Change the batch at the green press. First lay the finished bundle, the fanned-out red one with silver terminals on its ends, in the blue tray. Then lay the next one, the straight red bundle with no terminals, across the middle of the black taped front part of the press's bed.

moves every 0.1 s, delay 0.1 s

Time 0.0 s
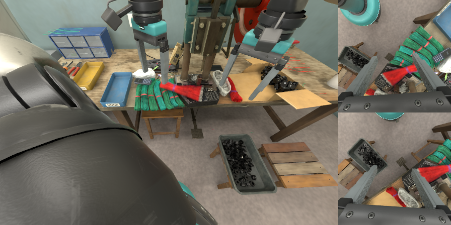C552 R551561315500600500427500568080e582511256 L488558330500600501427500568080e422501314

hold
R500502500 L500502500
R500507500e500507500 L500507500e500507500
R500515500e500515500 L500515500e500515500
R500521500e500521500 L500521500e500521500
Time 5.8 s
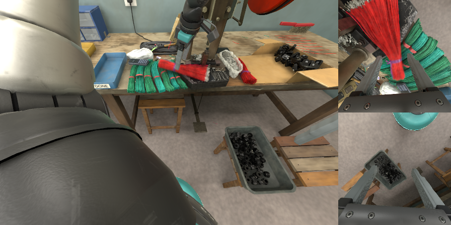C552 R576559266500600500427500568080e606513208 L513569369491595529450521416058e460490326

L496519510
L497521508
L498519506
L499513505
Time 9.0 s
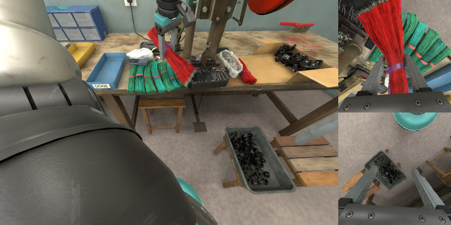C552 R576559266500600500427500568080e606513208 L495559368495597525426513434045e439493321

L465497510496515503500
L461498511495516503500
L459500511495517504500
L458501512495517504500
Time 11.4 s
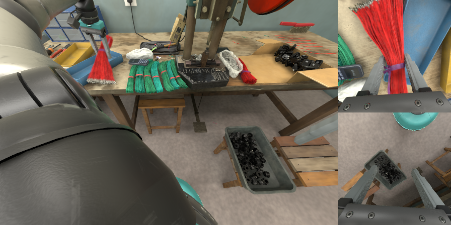C552 R576559266500600500427500568080e606513208 L421572389489599506402488516043e420522319

L501486493509500500500
L503478491513499499500
L503474486513498499500e497535490
L502471483513499500500e488516483
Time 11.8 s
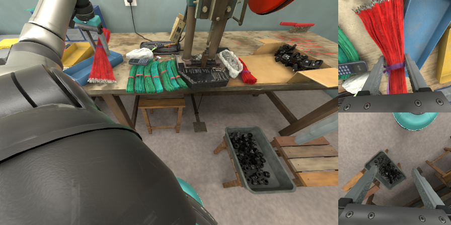C552 R576559266500600500427500568080e606513208 L422564385490597522402487513044e419542315

L500467485512500500500e483499482
L497464488509500500500e484486486
L497465493506501500500e489481492
L496468497505501500500e493482496
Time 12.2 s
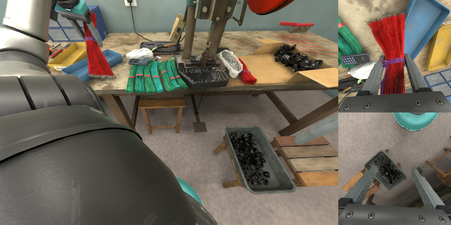C552 R576559266500600500427500568080e606513208 L421550380490593536402485511043e413539309

L496477499503500500500e496486498
L498484500502500500500e498491499
L499491500e499493500
Le500498500
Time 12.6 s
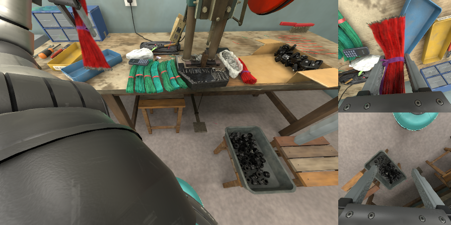C552 R576559266500600500427500568080e606513208 L419543379490592539402485510043e411535309

L500498500
hold
hold
L499496499500501501500
L498493499500503501500
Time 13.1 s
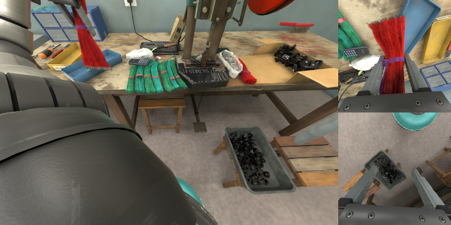C552 R576559266500600500427500568080e606513208 L419543380490592539402485510043e411535309

L494489498501506502500e497495497
L490487496502509503500e495494495
L486487494502511504500e495497494
L484488494503513504500e494499492
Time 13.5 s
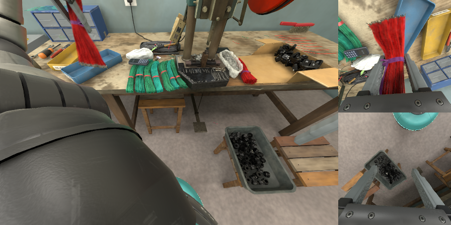C552 R576559266500600500427500568080e606513208 L416539378491590542404481520043e410533307

L482491494503514505500
L481494493503514505500
L480497492502513505500
L479499492502513505500
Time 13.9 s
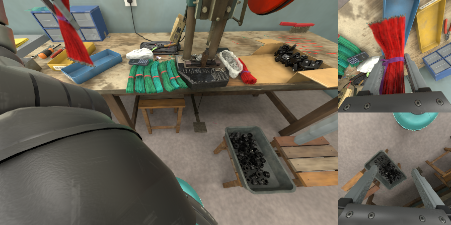C552 R576559266500600500427500568080e606513208 L408536376494588547412473539043e408535303

L479500492503514505500
L479501492503514505500
L480503492502513505500
L482504494502511504500
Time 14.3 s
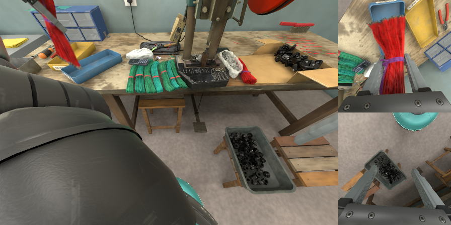C552 R576559266500600500427500568080e606513208 L399537372498586551423465554043e406538299

L487504495502508503500
L491503496501505502500
L496501498500503502500
hold
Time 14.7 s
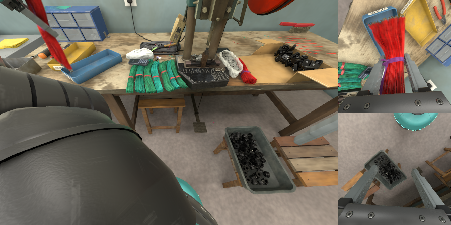C552 R576559266500600500427500568080e606513208 L394539371500585553431462561043e405540297

hold
L501504500
L502510501
L503517501
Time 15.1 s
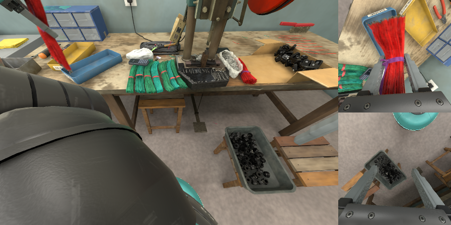C552 R576559266500600500427500568080e606513208 L394540371500585553432461562043e404541296

L503521501e497512487
L502519500
L500513499
L500506500
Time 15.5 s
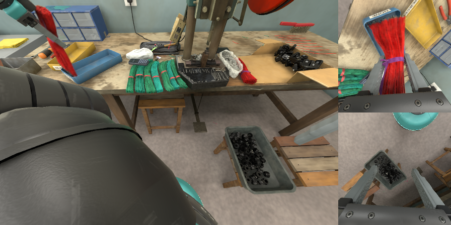C552 R576559266500600500427500568080e606513208 L395549371500585553432461562043e404545292

hold
hold
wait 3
L500500499
L500502499
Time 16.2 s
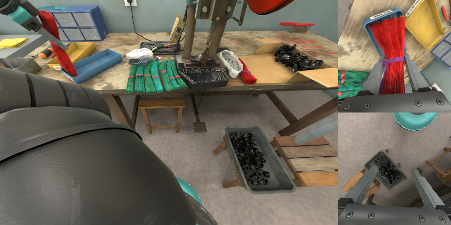C552 R576559266500600500427500568080e606513208 L395550371500585553432461562043e404546292

L500504499
L500504500
L500503500
L500503500
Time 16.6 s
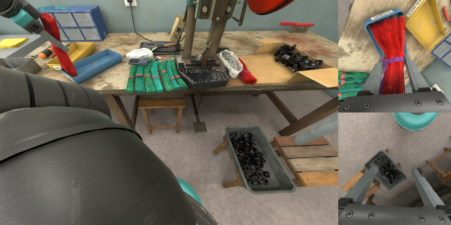C552 R576559266500600500427500568080e606513208 L394552371500585553432461562043e403547291

L500499500
hold
hold
hold
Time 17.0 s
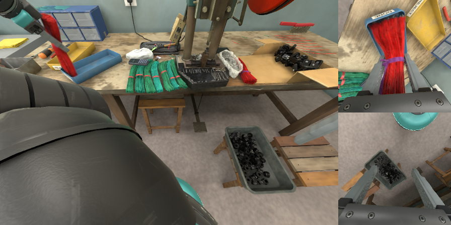C552 R576559266500600500427500568080e606513208 L394552371500585553432461562043e404547291

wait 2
L502499503
L505500507500500500500
L509502513498500499500
L511504518497500499500
L513508524497500499500
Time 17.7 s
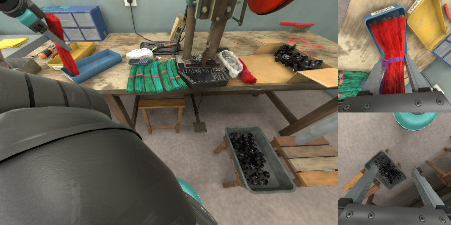C552 R576559266500600500427500568080e606513208 L397552375500586551431463563043e405544295

L513511527497499499500
L513514528496499498500
L512517528496498498500
L509521528497498498500
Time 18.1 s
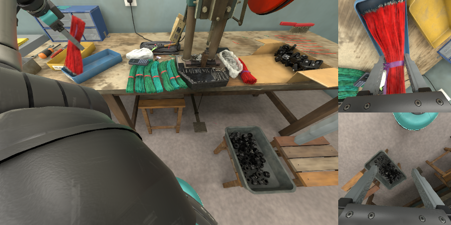C552 R576559266500600500427500568080e606513208 L403558387502589545430469564043e408539303

L507524526497498499500
L504526523497498499500
L502527521497498498500
L499527518497498498500
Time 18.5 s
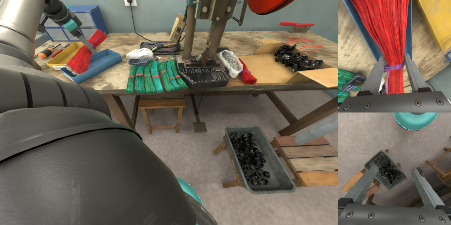C552 R576559266500600500427500568080e606513208 L405569397502592540427474563042e412534310

L498526515497498499500
L497524512498498499500
L496521509498498499500
L497516505
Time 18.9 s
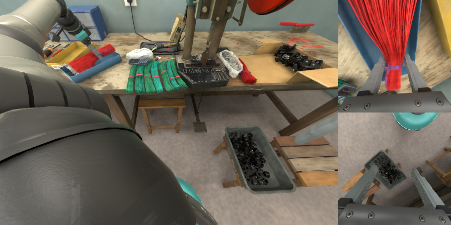C552 R576559266500600500427500568080e606513208 L404580403503593536425478562042e418529317

L498510504499499500500
L498505502500499500500
hold
hold
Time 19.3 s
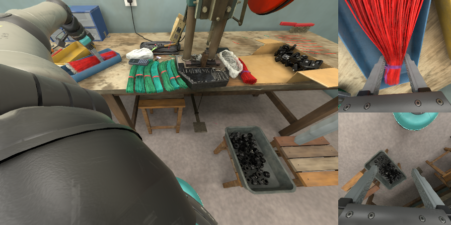C552 R576559266500600500427500568080e606513208 L403584405502594535424479561042e420527318

hold
L501499498500498500500
L502498497500496500500
L504497495500493500500
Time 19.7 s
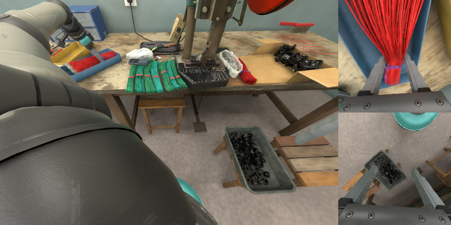C552 R576559266500600500427500568080e606513208 L403584404502594535423479560042e418529317

L507498494500490500500
L509498492500487500500
L511499491500485499500
L512499490500483499500e494512492
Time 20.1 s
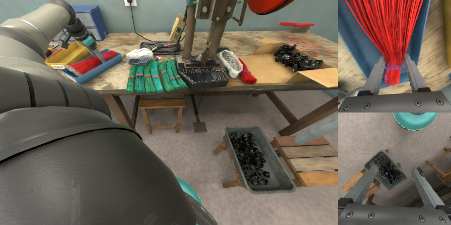C552 R576559266500600500427500568080e606513208 L406583401496593535414479546042e414533313

L513499490500482500500
L514499491499482500490
L514499491499482500500
L514499492500483500500
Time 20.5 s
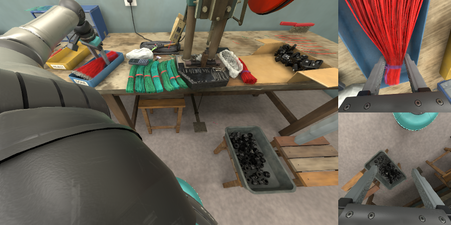C552 R576559266500600500427500568080e606513208 L412583398486593533405479522042e413535311

L514499493500484499500
L512500495500485499500
L511499497500487500500
L508499498499491500500
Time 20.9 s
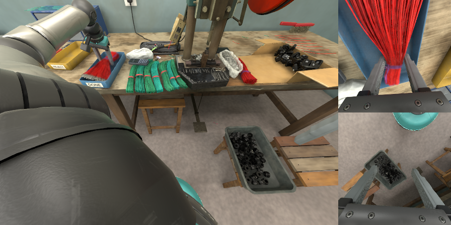C552 R576559266500600500427500568080e606513208 L417583395479593529402479499042e414534312

L505499498499494499500
hold
L502499500
hold
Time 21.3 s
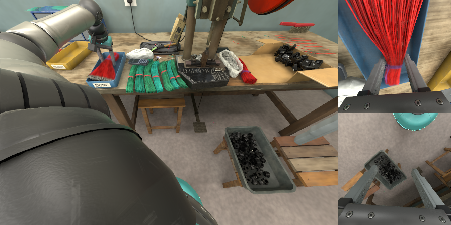C552 R576559266500600500427500568080e606513208 L419583394477594527403479492042e415533313

hold
hold
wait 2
Le501507499
hold
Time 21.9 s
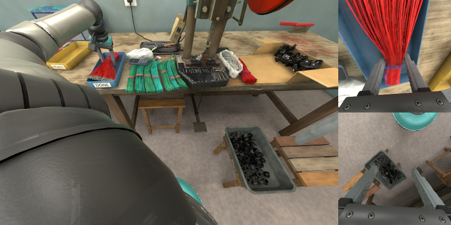C552 R576559266500600500427500568080e606513208 L419583395478594527403479492042e415534314

L500499500e502510500
Le502511500
Le503511501
L500499500e504513501
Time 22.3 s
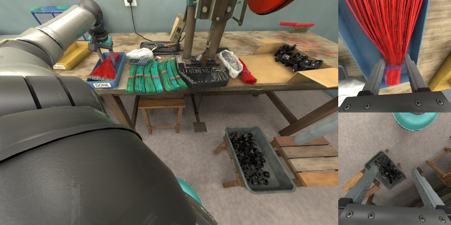C552 R576559266500600500427500568080e606513208 L419583394478594527403479492042e416538314

L500499500501500500500e504514501
Le505515501
L500499500e507516502
Le508516502
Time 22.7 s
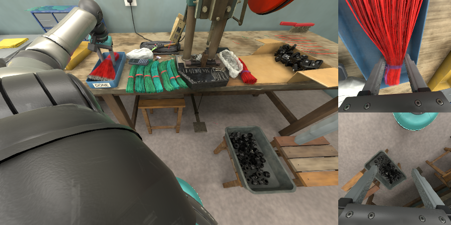C552 R576559266500600500427500568080e606513208 L419583394477594527403479492042e419544314

Le510517503
Le511517503
Le511515503
Le512515503
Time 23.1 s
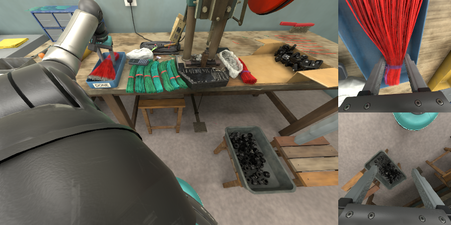C552 R576559266500600500427500568080e606513208 L419583394477594527403479492042e423551316

Le514515504
L501500500500500500510e513513504
L501501500500500500509e506506501
Le500501499
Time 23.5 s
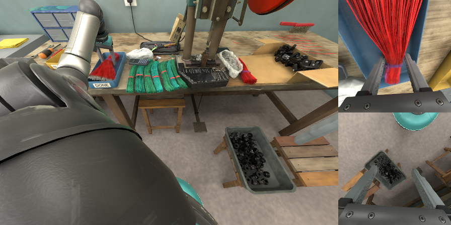C552 R576559266500600500427500568080e606513208 L420583394477594527403479492051e428556317

L501494500
L504484500501500499500
L509470500502500499500
L515464499503501499500
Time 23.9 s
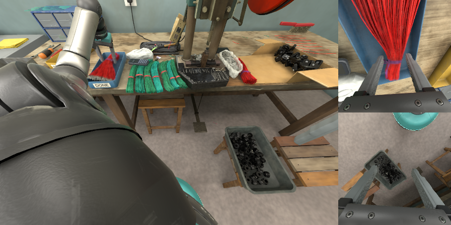C552 R576559266500600500427500568080e606513208 L421577394478593528402480492051e427553319

L530470494505502498500e494490500
L544481488506503497500e490495494
L551491484507503496500e489498492
L553496483507503496500e490497493
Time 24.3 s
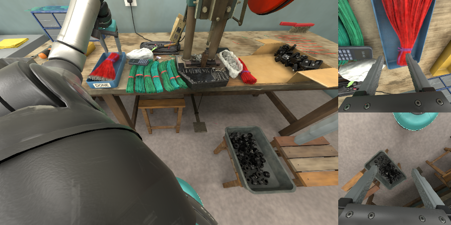C552 R576559266500600500427500568080e606513208 L438567390482591538402484493051e424550317

L554500482507503496500e490494494
L554501482507503496500e494492498
L554502483507503495500e500495502
L554503483506504495500
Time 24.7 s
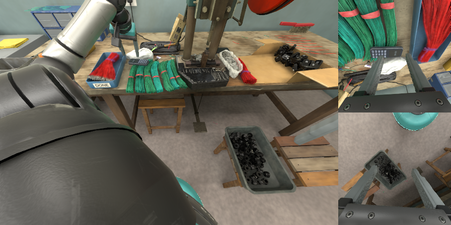C552 R576559266500600500427500568080e606513208 L461567383489587548401489496051e422547317

L554502483507504496500
L553501484507503496500
L553501485506503496500
L553501487506503496500e532511518
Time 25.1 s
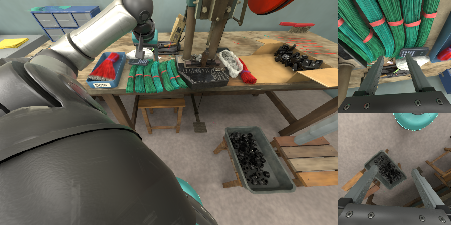C552 R576559266500600500427500568080e606513208 L483567376495582557400494500051e427545322

L554501487506503496500
L554500488505502497500
L555499488505502497500
L556498489505503497500e547507513
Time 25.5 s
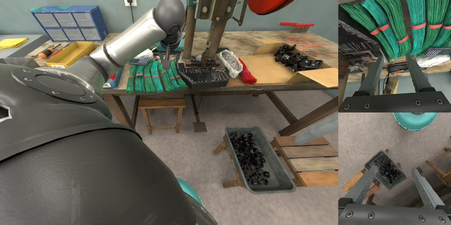C552 R576559266500600500427500568080e606513208 L506567370501577563400499503051e447554329

L554498489505502498500e541494513
L554497490505502498500e542490511
L554497491504502498500e544492507
L555498492503502498500e547495503
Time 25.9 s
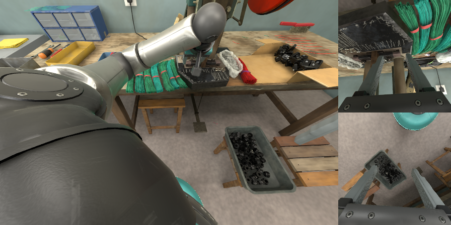C552 R576559266500600500427500568080e606513208 L530566366505573569400501506051e466551333

L555497492503502498500e548498498
L555497493503502498500e549498494
L555496494503502498500e546492493
L555497495503501498500e544489491
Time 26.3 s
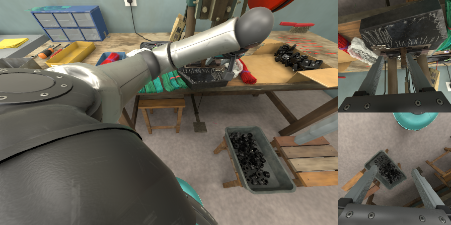C552 R576559266500600500427500568080e606513208 L554565363508569572400503508051e487549331

L555498496503501498500e545489487
L556500496503502498500
L555503498
L554506500502502498500
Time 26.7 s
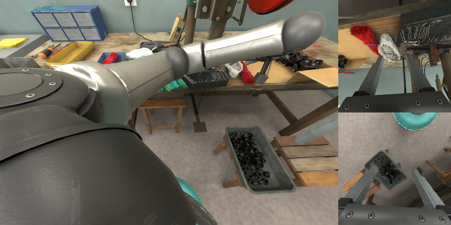C552 R576559266500600500427500568080e606513208 L577564362510566574401505509051e507544324

L549512505503502498500
L542517508
L528518508
L514515507
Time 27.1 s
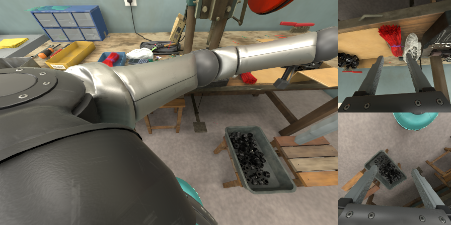C552 R576559266500600500427500568080e606513208 L595570364512564576401505511051e521542313

L504510505
hold
hold
hold
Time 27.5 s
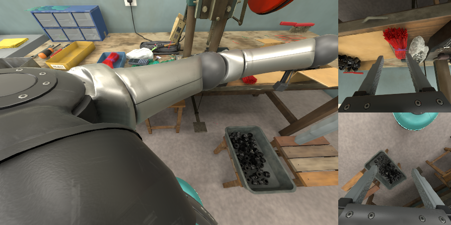C552 R576559266500600500427500568080e606513208 L596572365512564576401506511051e522542312

hold
L502503511501500500495
L504506521502499501500
L505507524502499501500
L505506523502500501500
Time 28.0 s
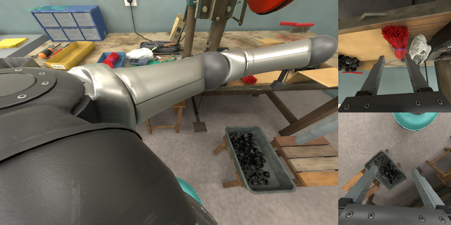C552 R576559266500600500427500568080e606513208 L597574371511563577401505510046e525540309

L500506520502500500500
L491508512
L488511508
L492515506
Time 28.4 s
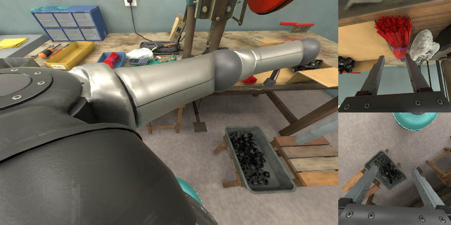C552 R576559266500600500427500568080e606513208 L595577378511561578401504510046e524541310

L498516503
L499515503
L499511503
hold
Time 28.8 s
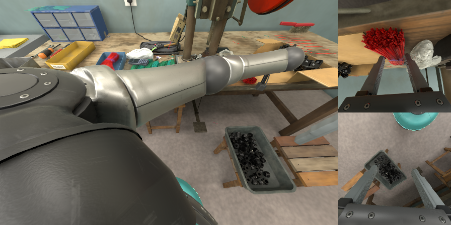C552 R576559266500600500427500568080e606513208 L594584380511561578401504510046e524543309

hold
hold
hold
L500500500500500500460
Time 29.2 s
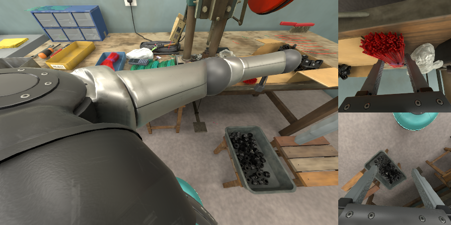C552 R576559266500600500427500568080e606513208 L594584380511561578401504511046e524543308

L500500500500500500460
L500500500500500500460
L501500500500500500490
L501500500500500500490
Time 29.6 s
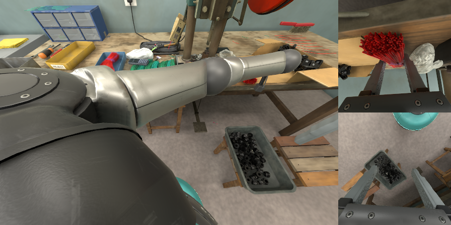C552 R576559266500600500427500568080e606513208 L594584380511561578401504510038e525543308

L500500500500500500490
L500500500
L500496499
L501491498
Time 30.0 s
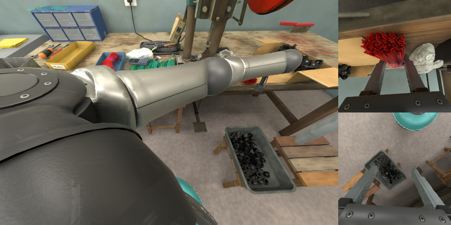C552 R576559266500600500427500568080e606513208 L594584380511561578401504510037e525543308

L502482497500501500500
L503475493
L502469488500502500500
L501467484500504500500
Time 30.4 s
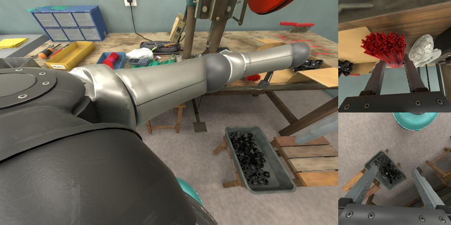C552 R576559266500600500427500568080e606513208 L595576377511562578401504512037e523541311

L500471482501505500500
L500478483501504500500
L500485487500503500500
L500490491500502500500
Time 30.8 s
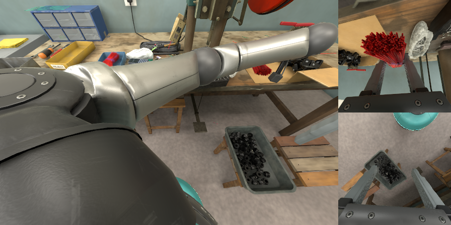C552 R576559266500600500427500568080e606513208 L595565370516562577402504518037e519540315

L500495496
hold
L500499500
hold
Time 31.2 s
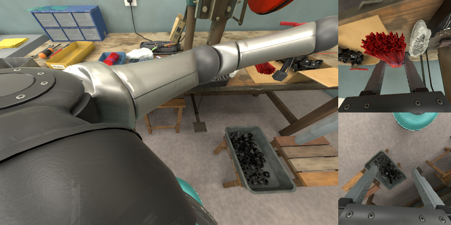C552 R576559266500600500427500568080e606513208 L595564368517562577402504519037e519540315

L499499500501501500500
L499499499501503500500
L497499498500505500500e489502509
L494499496500508500500e482505514
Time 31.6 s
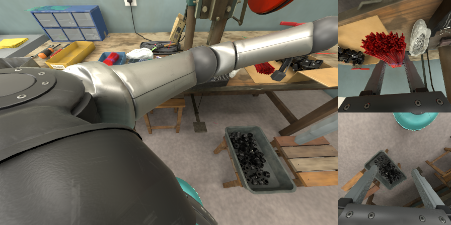C552 R576559266500600500427500568080e606513208 L594564368520562576403504523037e516541318

L491499494500511500500e476508517
L489499492500514500500e469511519
L487497492500517499500e464510520
L484499491500519500500
